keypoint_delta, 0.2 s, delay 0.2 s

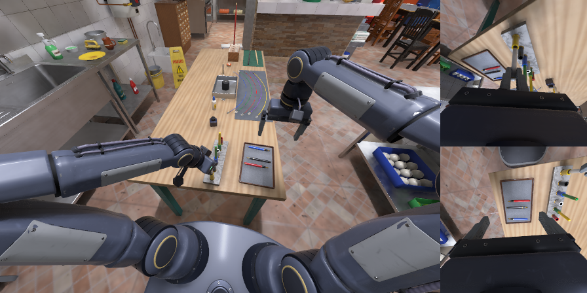R 199 364 353, 0 100 0, -98 0 18, 110. L -38 492 314, 33 87 38, -76 0 65, 10. Camera 638, 0 77 63, 100 0 0

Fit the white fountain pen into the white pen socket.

R500500499500500501500500501 L493451530509501494493501507
